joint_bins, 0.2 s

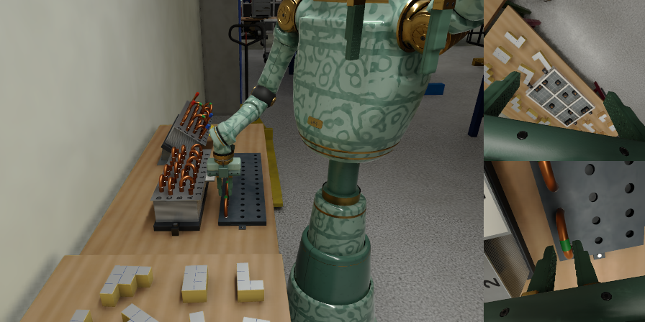R joints 4 25 -31 93 55 -100 4, 319 -231 82, 0 0 -100, -84 54 0, 23. L joints -21 131 26 88 163 -109 51, 414 414 636, 0 0 -100, -1 100 0, 110. Torso joints 573. Base. Camera 848 739 727, -47 -77 -43, -85 53 -2

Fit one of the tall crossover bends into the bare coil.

128 126 125 118 119 141 122 44 128 128 128 128 128 128 128 255 128 128 128 128
